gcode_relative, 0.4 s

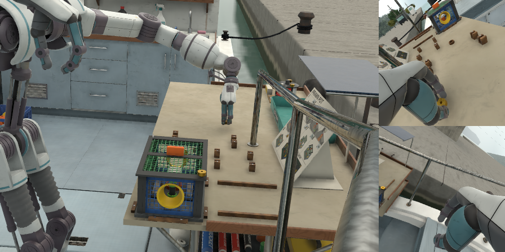R 502 -689 1417, 0 0 -100, 100 0 0, 30, tips 21 33 153, 30 83 155, 6 83 154. L 670 545 925, 0 0 -100, -27 96 1, 17, tips 21 -38 153, 30 -76 155, 5 -75 154. Base. Camera 1020 -1632 1659, -22 92 -33, 97 25 6

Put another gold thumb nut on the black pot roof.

T1 G91 G1 X0.0 Y0.0 Z0.0 A0.0 B0.0 C0.0 S30.6
T2 G91 G1 X-25.1 Y-99.9 Z28.5 A0.2 B0.1 C11.7 S1.1
T2 M100 (thumb) 0.5 -6.8 -2.0
T2 M100 (index) 0.5 2.8 -1.2
T2 M100 (middle) 0.7 1.4 -0.4
